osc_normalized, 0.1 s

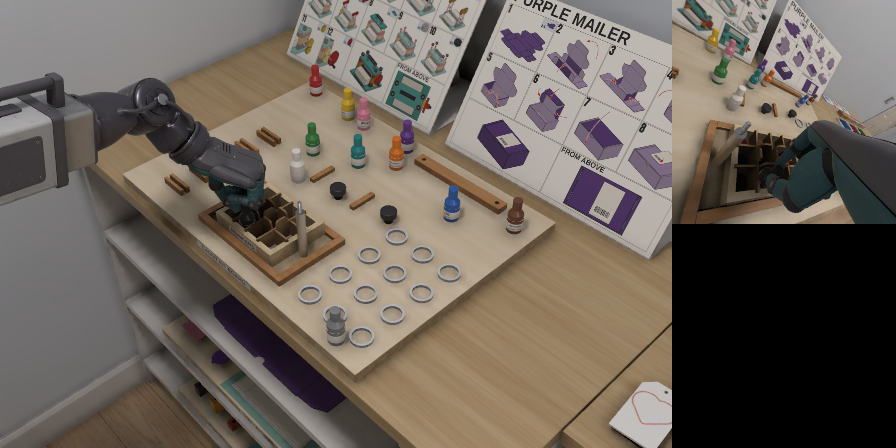R 615 177 86, 1 -4 -100, 95 -31 2, 0, tips 22 35 122, 21 61 122, 5 29 74, -9 31 82, -18 33 72. Base. Camera 372 -724 868, 30 68 -67, 91 -42 -3

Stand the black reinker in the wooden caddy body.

[0.000, 0.000, 0.000, 0.000, 0.000, 0.000, 1.00, 0.002, -0.027, 0.004, 0.001, 0.024, 0.003, 0.000, 0.000, 0.000, 0.000, 0.000, 0.000, 0.000, 0.000, 0.000, 0.000, 0.000, 0.000]
